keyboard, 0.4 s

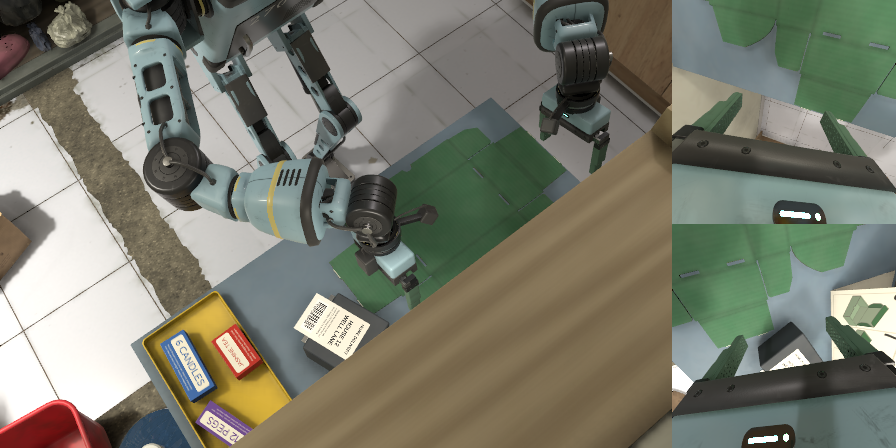R 42 1004 342, 16 96 -22, 57 -28 -78, 110. L 384 1005 594, 16 96 -22, -56 27 78, 110. Base. Camera 1914, -5 91 41, 100 6 0

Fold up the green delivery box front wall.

R> d3 f26 s8 x50 L> d5 f26 s7 x50
